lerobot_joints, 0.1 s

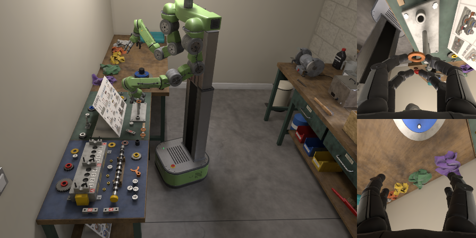R joints 61 -24 71 85 124 142 35, 282 -570 1113, 17 -34 -93, 88 47 -1, 126, tips 18 -74 147, 18 74 147, -18 74 147, -18 -74 147. L joints -1 -15 72 41 139 163 -100, 413 73 987, -37 -46 -81, 78 -63 0, 33, tips 18 24 146, 18 -25 146, -18 -13 143, -18 13 143. Torso joints 824. Base. Camera 849 1705 2023, -34 -74 -58, -92 39 5
{"right_j1.pos": 61.3, "right_j2.pos": -24.5, "right_j3.pos": 71.3, "right_j4.pos": 85.3, "right_j5.pos": 123.9, "right_j6.pos": 142.0, "right_j7.pos": 35.0, "right_grip.pos": 100, "right_thumb_x.pos": 18.4, "right_thumb_y.pos": -73.8, "right_thumb_z.pos": 146.7, "right_index_x.pos": 18.4, "right_index_y.pos": 73.7, "right_index_z.pos": 146.7, "right_middle_x.pos": -18.4, "right_middle_y.pos": 73.7, "right_middle_z.pos": 146.7, "right_ring_x.pos": -18.4, "right_ring_y.pos": -73.7, "right_ring_z.pos": 146.7, "left_j1.pos": -1.1, "left_j2.pos": -14.8, "left_j3.pos": 71.7, "left_j4.pos": 40.7, "left_j5.pos": 139.1, "left_j6.pos": 162.6, "left_j7.pos": -100.4, "left_grip.pos": 26, "left_thumb_x.pos": 18.4, "left_thumb_y.pos": 23.9, "left_thumb_z.pos": 146.4, "left_index_x.pos": 18.4, "left_index_y.pos": -24.7, "left_index_z.pos": 146.3, "left_middle_x.pos": -18.4, "left_middle_y.pos": -12.6, "left_middle_z.pos": 143.5, "left_ring_x.pos": -18.4, "left_ring_y.pos": 12.6, "left_ring_z.pos": 143.5, "t1.pos": 823.6, "forward.pos": 0.0, "left.pos": 0.0, "turn_left.pos": 0.0}

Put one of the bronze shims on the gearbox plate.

{"right_j1.pos": 61.4, "right_j2.pos": -24.5, "right_j3.pos": 71.3, "right_j4.pos": 85.4, "right_j5.pos": 124.0, "right_j6.pos": 142.1, "right_j7.pos": 34.9, "right_grip.pos": 100, "right_thumb_x.pos": 18.4, "right_thumb_y.pos": -73.8, "right_thumb_z.pos": 146.7, "right_index_x.pos": 18.4, "right_index_y.pos": 73.6, "right_index_z.pos": 146.7, "right_middle_x.pos": -18.4, "right_middle_y.pos": 73.6, "right_middle_z.pos": 146.7, "right_ring_x.pos": -18.4, "right_ring_y.pos": -73.6, "right_ring_z.pos": 146.7, "left_j1.pos": -7.8, "left_j2.pos": -12.7, "left_j3.pos": 76.6, "left_j4.pos": 34.0, "left_j5.pos": 137.4, "left_j6.pos": 165.1, "left_j7.pos": -102.8, "left_grip.pos": 14, "left_thumb_x.pos": 18.4, "left_thumb_y.pos": 15.9, "left_thumb_z.pos": 144.3, "left_index_x.pos": 18.4, "left_index_y.pos": -12.6, "left_index_z.pos": 143.3, "left_middle_x.pos": -18.4, "left_middle_y.pos": -12.5, "left_middle_z.pos": 143.5, "left_ring_x.pos": -18.4, "left_ring_y.pos": 12.5, "left_ring_z.pos": 143.5, "t1.pos": 823.6, "forward.pos": 0.0, "left.pos": 0.0, "turn_left.pos": 0.0}
